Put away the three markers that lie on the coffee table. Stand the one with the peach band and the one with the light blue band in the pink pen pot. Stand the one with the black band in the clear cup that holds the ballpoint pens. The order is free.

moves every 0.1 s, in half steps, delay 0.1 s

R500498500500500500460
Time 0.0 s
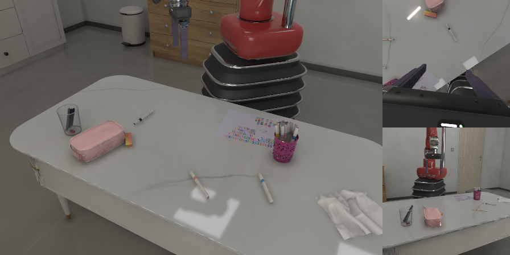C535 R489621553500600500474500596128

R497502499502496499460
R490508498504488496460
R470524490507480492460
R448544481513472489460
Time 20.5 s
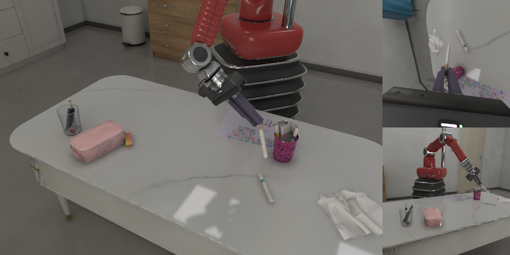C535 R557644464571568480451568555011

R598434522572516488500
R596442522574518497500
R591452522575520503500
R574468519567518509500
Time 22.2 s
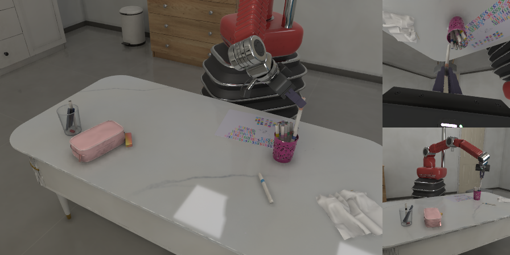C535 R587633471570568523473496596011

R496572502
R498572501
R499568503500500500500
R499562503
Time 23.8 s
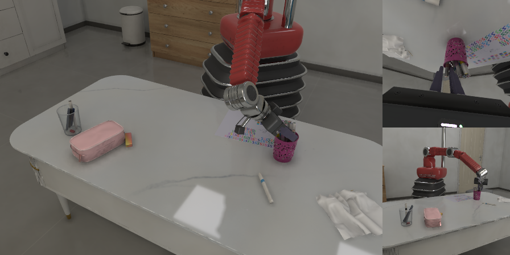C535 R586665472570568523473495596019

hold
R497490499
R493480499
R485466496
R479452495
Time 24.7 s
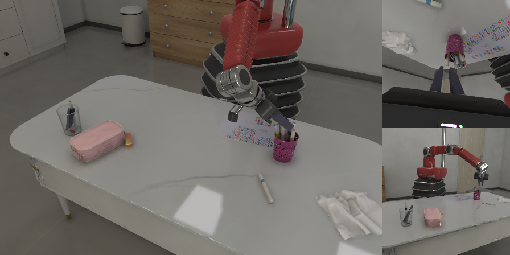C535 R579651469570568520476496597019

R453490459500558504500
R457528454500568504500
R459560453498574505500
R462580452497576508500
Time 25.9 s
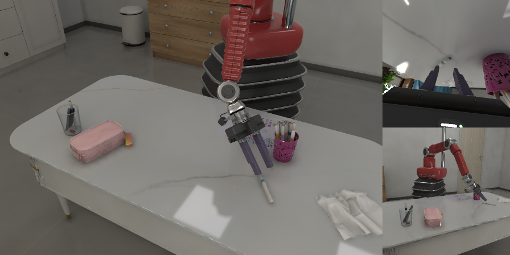C535 R560684450540574447580499560046

hold
hold
R499508503500502500500
R498518505
R498528505
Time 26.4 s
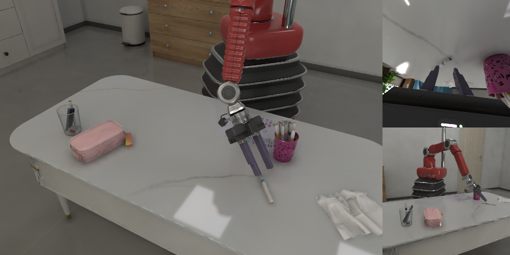C535 R560685450540574446581500559046

R498528501500502500460
R500522500500500500460
R501512502500500500460
R500502500498500501460
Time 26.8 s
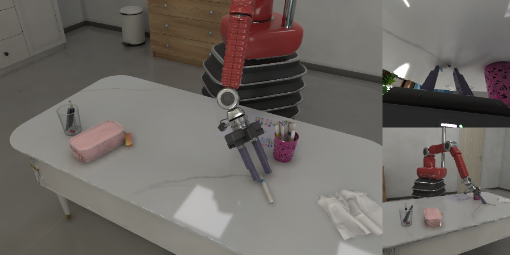C535 R560691450539574446581499559044

R500500500498500501465
hold
hold
hold
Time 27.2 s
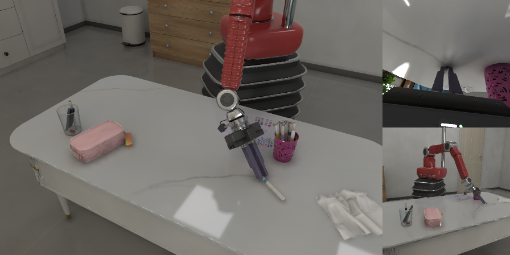C535 R560691450539574446581500559012

hold
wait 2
R500490500501498502500
R504474503500494509500
R510446511497480526500
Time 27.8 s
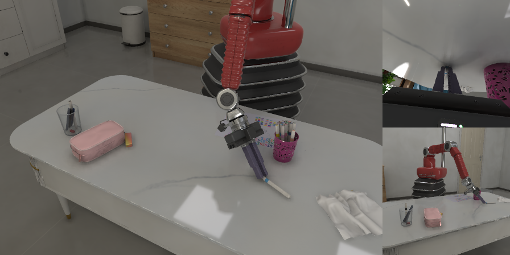C535 R560690451539575446580501560011

R519424520496464542500
R524408526495454552500
R529402530493448557500
R531398531491444558500
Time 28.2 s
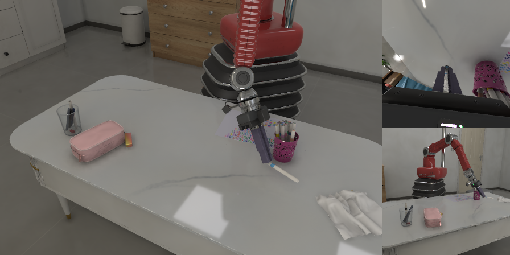C535 R564675455529583451558526577011

R533400530491444558500
R534404532488444557500
R534406532488444557500
R533410530487444555500
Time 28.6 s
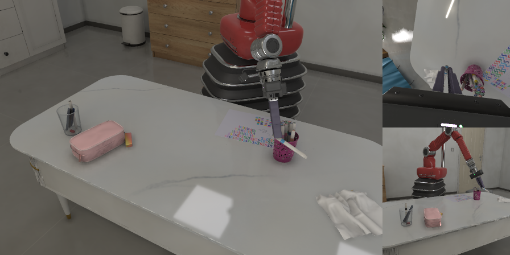C535 R570654461512587452507547588011

R535412530487442554500
R532420529486444552500
R533426526485448550500
R533430526483448551500
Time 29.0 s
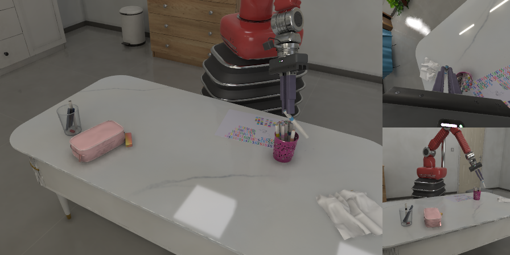C535 R577636466500584445454549574011

R534432528484444553500
R536438527484444553500
R538448526484444553500
R537468524484444553500
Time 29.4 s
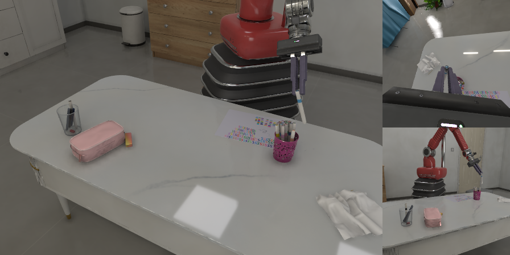C535 R584623472494575434414530541011

R536490522487444549500
R529518517491454540500
R519538511497466530500
R510542506500480518500
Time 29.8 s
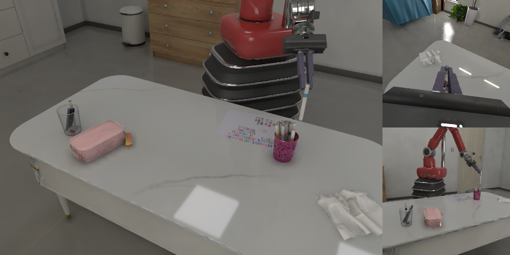C535 R591623476497567426400501505011

R503534505
R499520503503500501500
hold
R500500500
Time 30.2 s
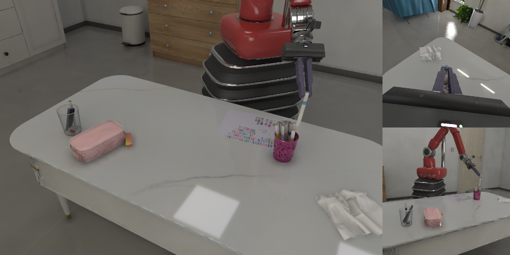C535 R592629477498568426400496499011

hold
hold
R500510500
R498524501500502500500
R497544499503506501500
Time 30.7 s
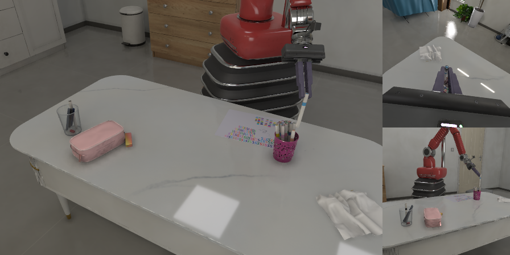C535 R592631477498568427400496499011

R498560496503512501500
R497570495504518503500
R497570495504520503500
R498564496505516502500
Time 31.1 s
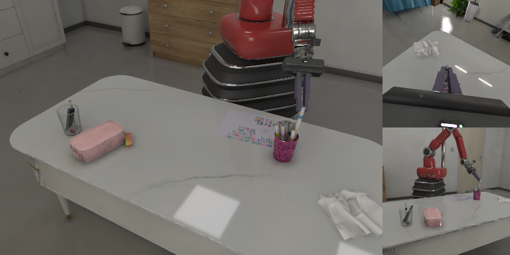C535 R591644476490569429401494509011

R499556498503512501500
R499546498
R498542501502502499500
R498536501
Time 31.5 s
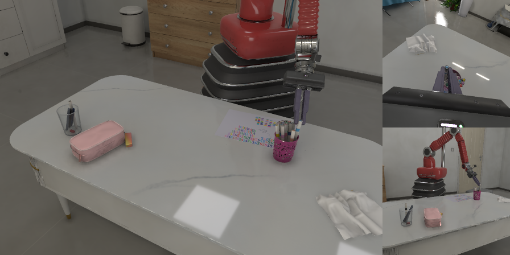C535 R591656476484570431402494516011

R498530501
R498522501
R500514500500500500510
R501510502500500500507
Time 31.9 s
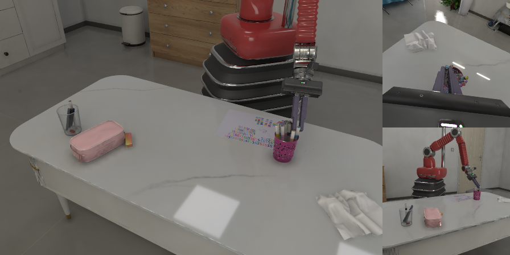C535 R590661476484570431402494516011

hold
hold
hold
hold
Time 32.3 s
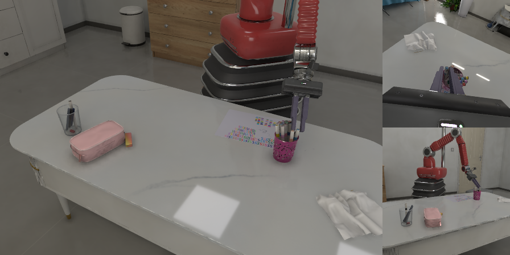C535 R590661476484569430402493516018

hold
R500506500504500498500
R500498500
hold
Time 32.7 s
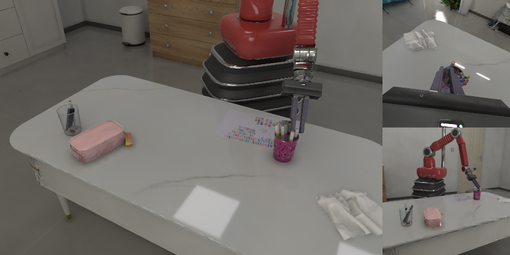C535 R590663476484571431402494516018

hold
R501482506
R503460514
R508424525
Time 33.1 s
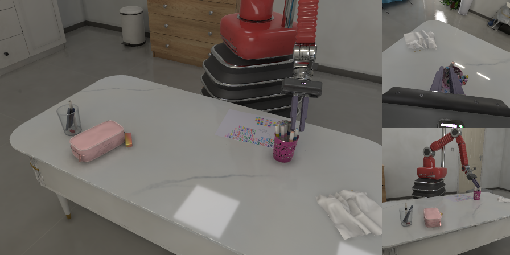C535 R590660477484571431402494516018

R510398533500500500532
R507390532
R506400526
R504426518
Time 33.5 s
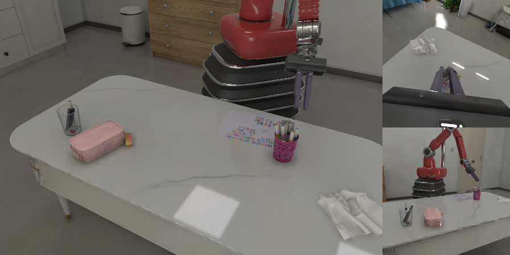C535 R592641483484571431402494516022

R503454510
R499478503
hold
R500498500
